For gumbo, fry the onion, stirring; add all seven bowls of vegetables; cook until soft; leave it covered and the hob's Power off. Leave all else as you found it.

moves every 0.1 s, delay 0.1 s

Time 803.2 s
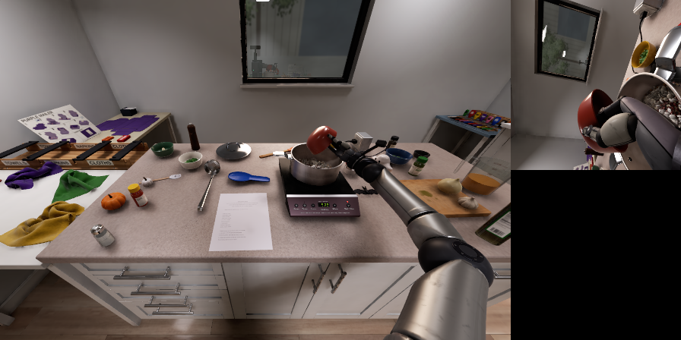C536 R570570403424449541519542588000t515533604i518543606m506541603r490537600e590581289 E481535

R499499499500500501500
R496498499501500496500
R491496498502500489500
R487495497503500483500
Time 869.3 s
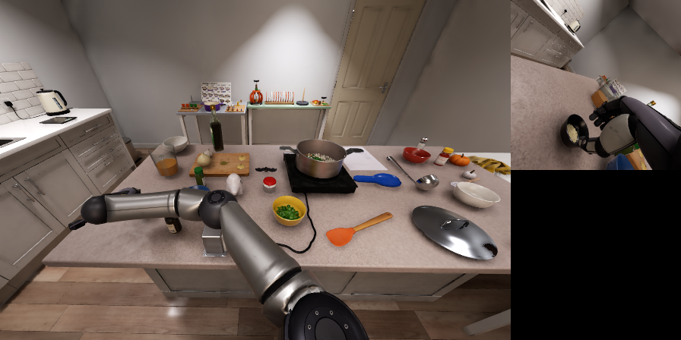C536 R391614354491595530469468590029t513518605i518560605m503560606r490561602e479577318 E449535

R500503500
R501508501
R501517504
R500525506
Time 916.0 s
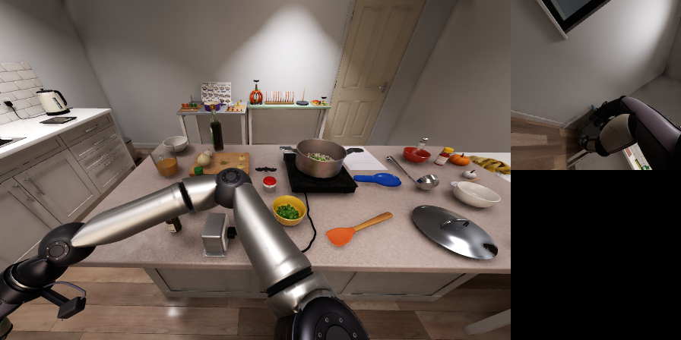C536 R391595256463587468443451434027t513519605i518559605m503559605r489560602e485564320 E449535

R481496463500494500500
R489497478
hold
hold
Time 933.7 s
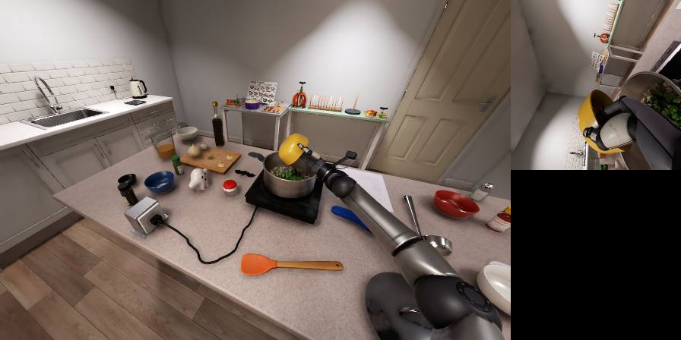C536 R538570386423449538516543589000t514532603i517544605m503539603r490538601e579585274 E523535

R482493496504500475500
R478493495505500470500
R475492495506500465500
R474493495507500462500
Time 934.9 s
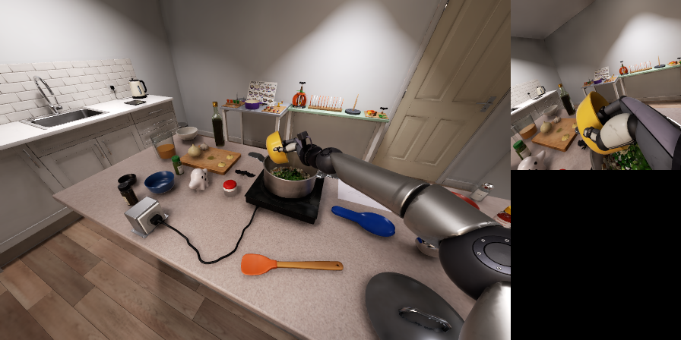C536 R517571382416540537536491593000t513533603i517544605m504539603r490538602e568551273 E523535

R486501497507501460500
R489500497507501460500
R492499498507500461500
R494499498506500463500
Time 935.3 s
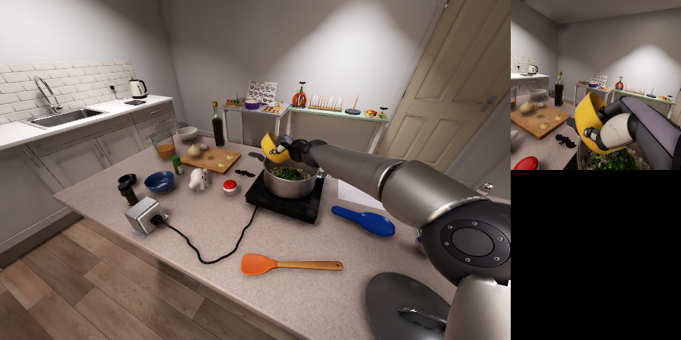C536 R514573382440569541528470591000t513533603i517544605m504540604r490539602e555539272 E523535

R496499498505500470500
R497498498504500477500
hold
R500498499502500493500
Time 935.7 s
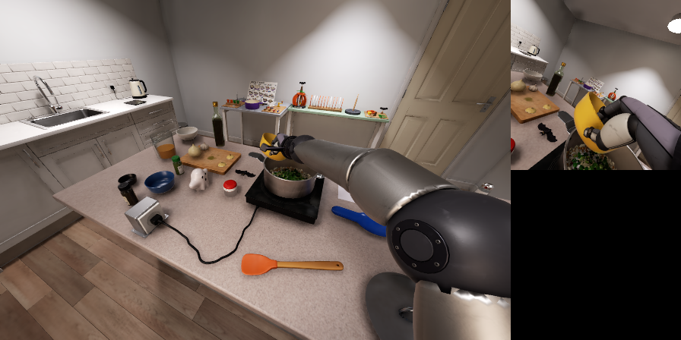C536 R514574381464582545517458589000t513533603i517544605m504540604r489540602e541533270 E523535

R500499499
hold
Rt498534478r501494497
hold
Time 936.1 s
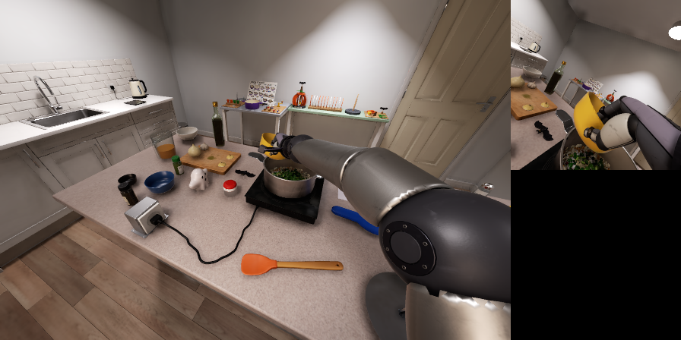C536 R514574382467583546515457589000t513533603i517544605m504540604r489540603e539532269 E523535

hold
R496499496501497499500
R493499491502493498500
R487499485504487496500
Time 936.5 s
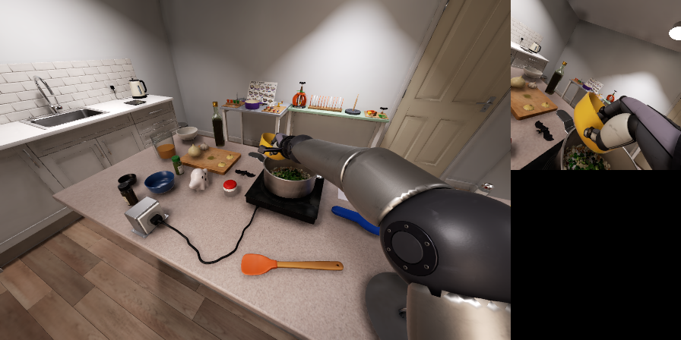C536 R513574381467583545514457589000t513533603i517544605m504540604r489540602e539532269 E523535

R482499480505482495500
R479499476506478494500
R477499474507477493500
R476497473507476493500
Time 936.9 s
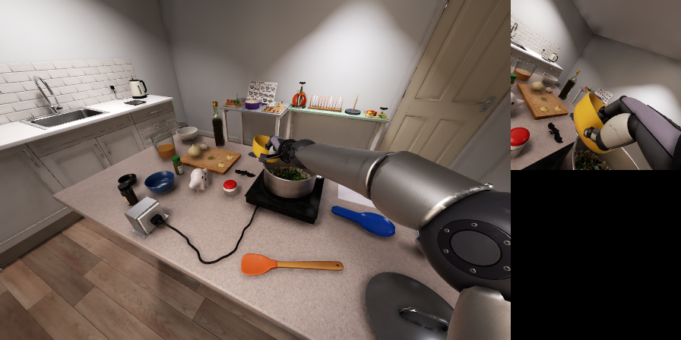C536 R509574376464583543498453588000t513533603i517544605m504540604r488540602e548532268 E523535

R476498473507476493500
R476499474507475493500
R477502474507475493500
R477508474507476493500
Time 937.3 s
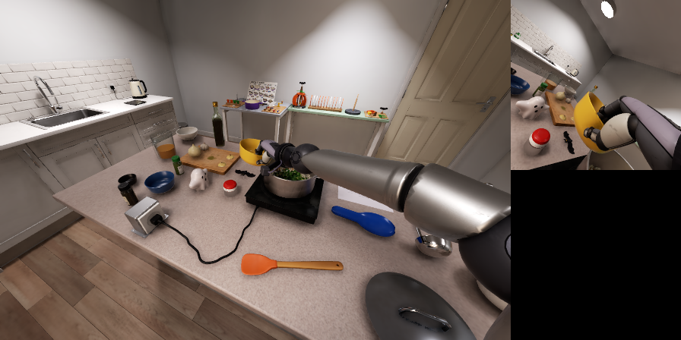C536 R500575367459583538469448580000t513533603i517544605m504540604r488540603e560536268 E523535

R477515474507476493500r502493497e530538510
R477523474507476494500e526544513
R477531474507476494500
R477541475507476494500
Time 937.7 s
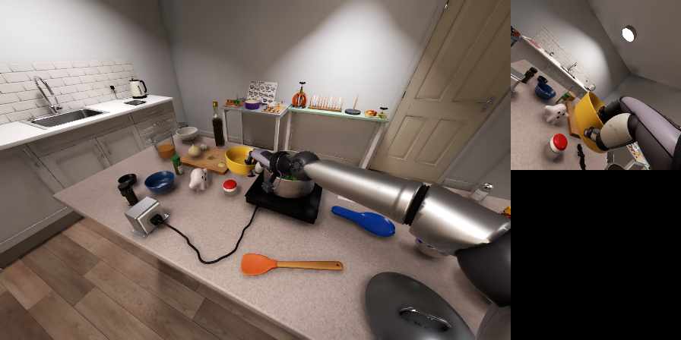C536 R493580359456583533446446565000t513533603i517544605m504540604r488540603e569546271 E523535

R477549475507476493500
R476557474507476493500
R476561475507476493500
R477563476506478494500
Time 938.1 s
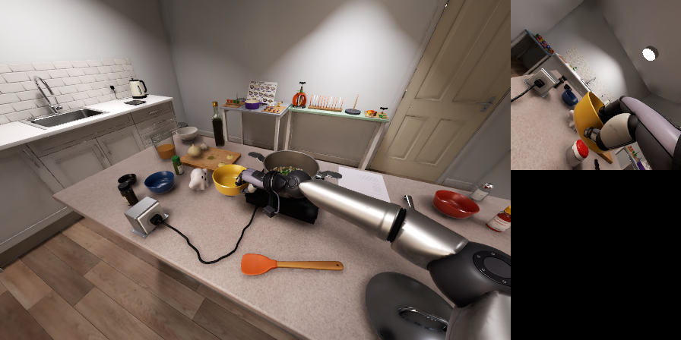C536 R486595351454585528428447545000t513533603i517544605m504540604r488540603e573562275 E523535

R480561480505481495500
R484558486504486497500
R489554492t498534479r503492496
R493546497
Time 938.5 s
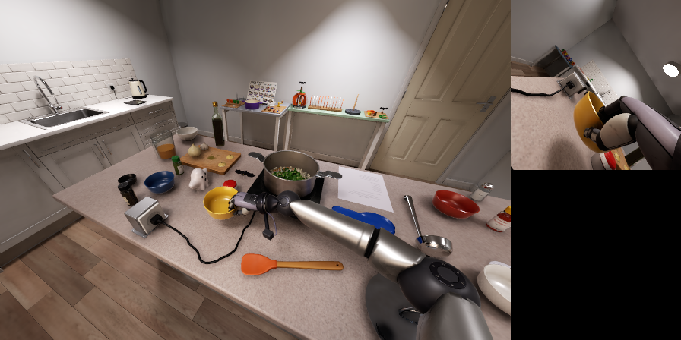C536 R481614346454586523418449527000t513533603i517544605m504540604r488540603e572579279 E523535

R496538499
R498530499
R499523499t499526486i498481489m500493496r502494497
R499515499t498510496i500493497m500498499r501498499
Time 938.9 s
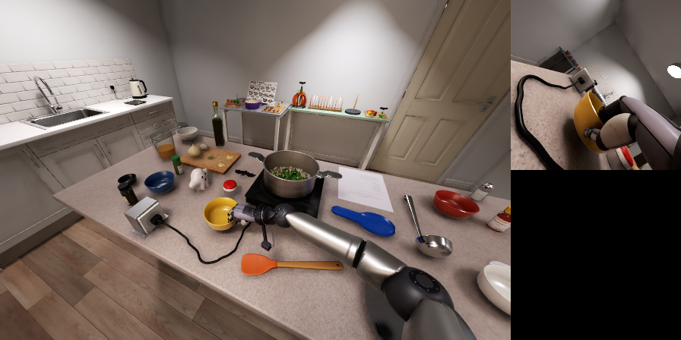C536 R479625345453586523418449525000t513533603i517544605m504540604r488540603e570589279 E523535

Rt500499500i500501500m500501500r500501500
Rt499498500i500502500m501502500r500502500
Rt499498500i500503500m500503500r500504500
Rt499497500i500504500m500504500r499505500
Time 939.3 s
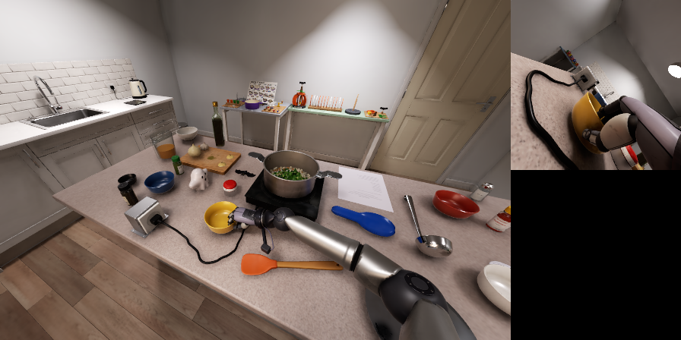C536 R479629346453586523418449525002t513529604i518546605m503542604r488542603e569591279 E523535

Rt499488500i500513500m501514501r500516500
Rt499488500m501515501r499518500
Rt500493501i500509500m500513501r500513499
Rr502505499
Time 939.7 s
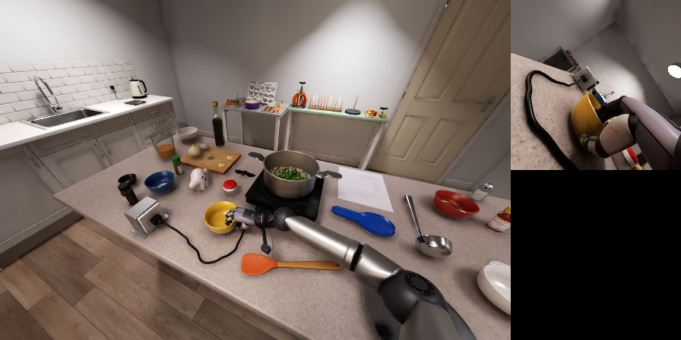C536 R479629346453585523418449525024t512519604i518558605m504555605r488557603e569591279 E523535

Rr502501499
hold
hold
hold
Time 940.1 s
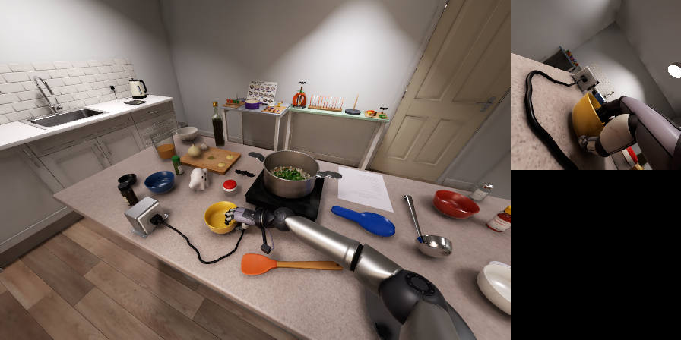C536 R479629346453585523418449525027t513519605i518559605m503559605r489560602e569591279 E523535

E492500
E469500
E435500
E402500
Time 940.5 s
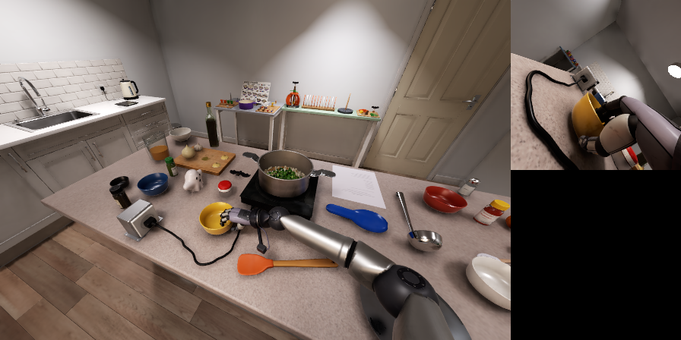C536 R472629344452585520417449520027t513519605i518559605m503559605r489560602e566591283 E520535

E378500
E369500
E378500
E404500
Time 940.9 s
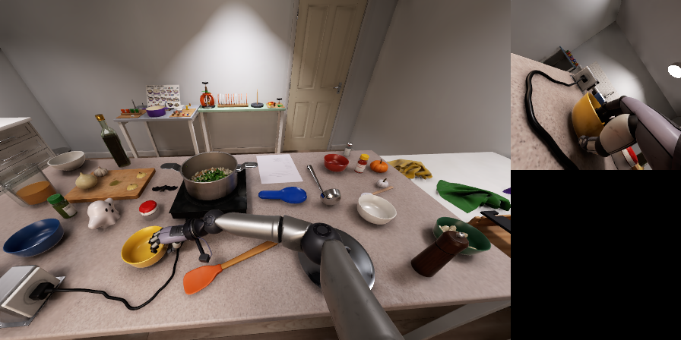C536 R420629317448585495417449478027t513519605i518559605m503559605r489560602e532591308 E491535

E440500
hold
hold
hold
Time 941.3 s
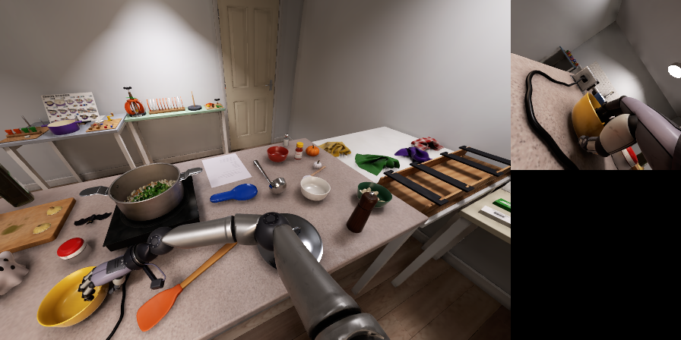C536 R400629293451585481426449457027t513519605i518559605m503559605r489560602e510591313 E476535

hold
hold
hold
R502494500
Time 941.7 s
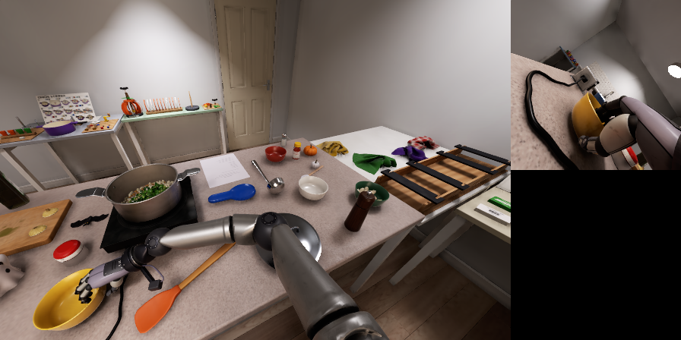C536 R399629292452585481426449456027t513519605i518559605m503559605r489560602e509591313 E476535

R504486500
R508473501
R512461501t500499500i500501500m500502500r500501500
R517449502e520465509
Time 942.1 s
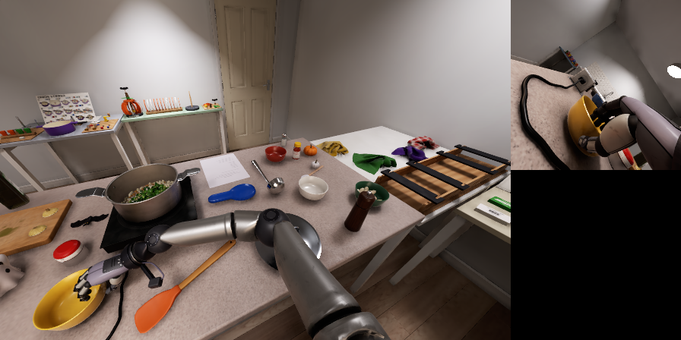C536 R401625292452585481426449456027t513519605i518559605m503559605r489560602e511589314 E476535

R524444504500502500500e526462509
R536448508500505500500
R549457513500509500500
R560467517500513500500
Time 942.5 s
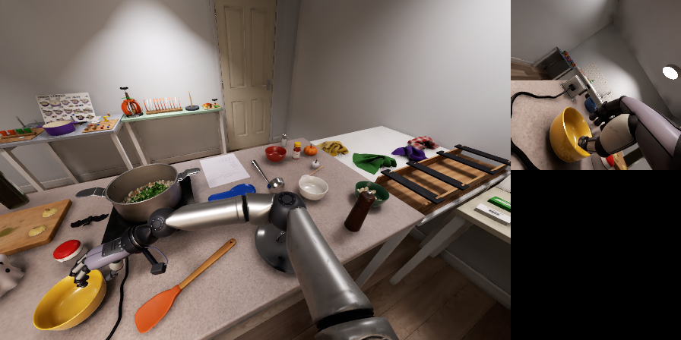C536 R409609294451585483425449458029t513518605i518560605m503561605r489561602e518578317 E476535

R566472520500515499500
R568474521499516499500
R568475521499516499500
R568476521499516500500
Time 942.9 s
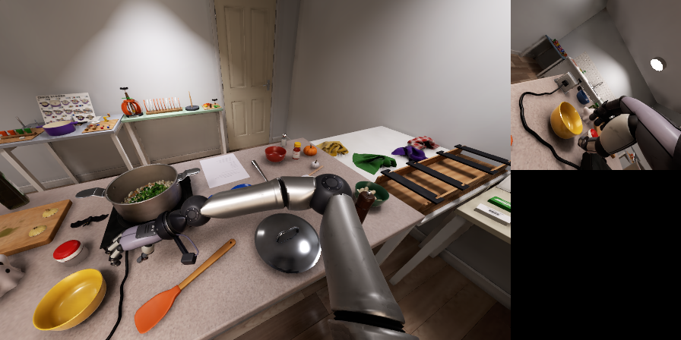C536 R426601300449586490420449469029t513518605i518560605m503561605r489561602e539564317 E476535

R568476521500516500500
R568476520500516500500
R568476520500516500500
R567476520500516499500e567506458
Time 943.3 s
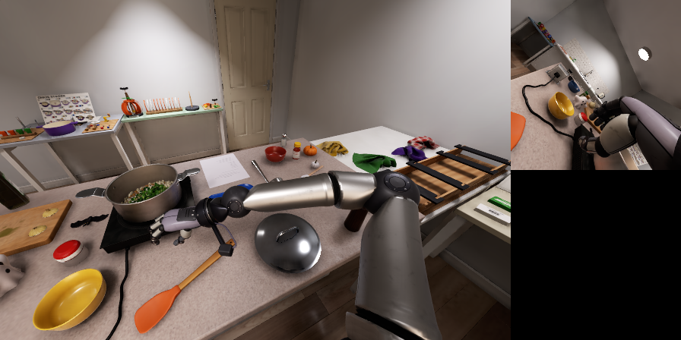C536 R450593309448586500415449486029t513518605i518560605m503561605r489561602e562556309 E476535

R567476521499516499500
R567477522500516499500
R567478523500516499500
R568480523500516499500
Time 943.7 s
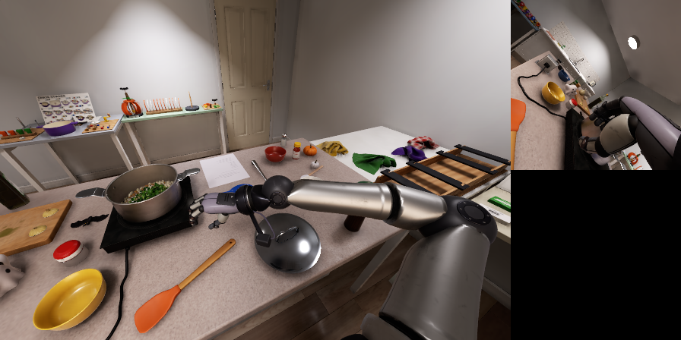C536 R471585316449586508414449500029t513518605i518560605m503561605r489561602e582560296 E476535

R568482523500517499500
R568485523499517499500
R569488524500517499500e519558467
R570491524499517499500e513550468
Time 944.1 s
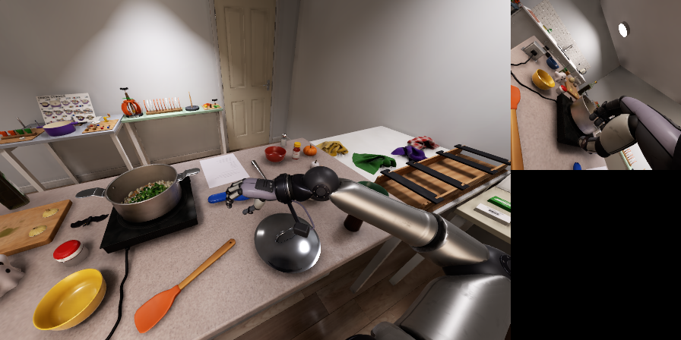C536 R489580322450585516415448513029t513518605i518560605m503561605r489561602e594577284 E476535

R572494525500518499500e507545471
R573497525500518498500
R573498525500518498500
R572499525499518499500
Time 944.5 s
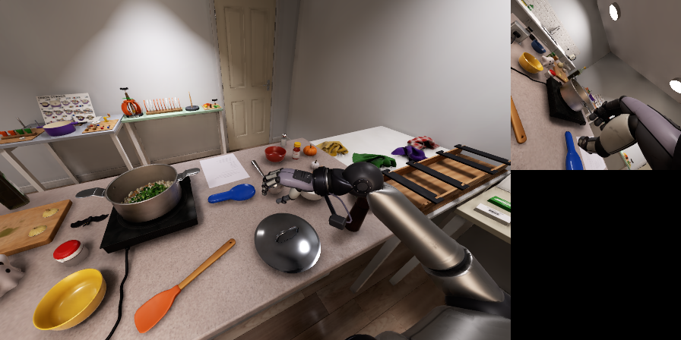C536 R514578331455586525420449531029t513518605i518560605m503561605r489561602e598592275 E476535

R572500525499517499500
R572500524499517499500
R571500524500517499500
R571500524500518499500
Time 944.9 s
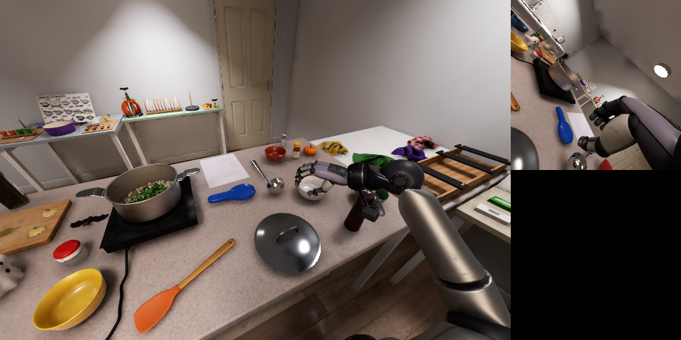C536 R536578339460586532427449545029t513518605i518560605m503561605r489561602e598600269 E476535

R570500524500518499500
R570500524500518499500
R570499524500517499500e500500499
R570500524500517499500e500498503
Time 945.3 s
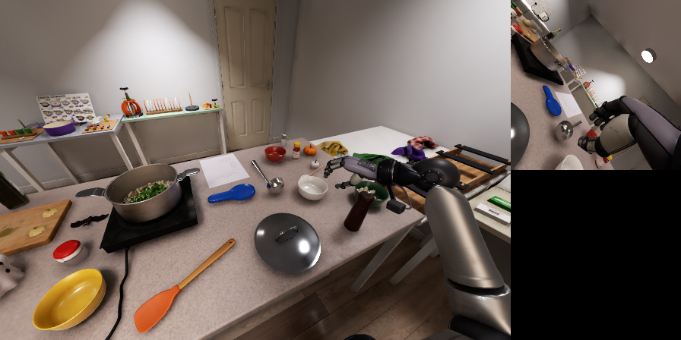C536 R559578347468586539436449558029t513518605i518560605m503561605r489561602e598602266 E476535

R570500524500517499500
R568503523500517499500
R567507523500517499500
R564513522500516500500
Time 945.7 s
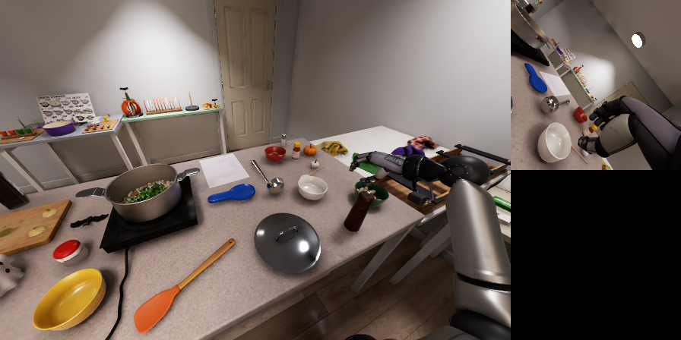C536 R581578355475586544447450569029t513518605i518560605m503561605r489561602e598601266 E476535

R561520521500516500500
R557529520500515499500
R554536519500514499500
R551544518500513499500e497506502
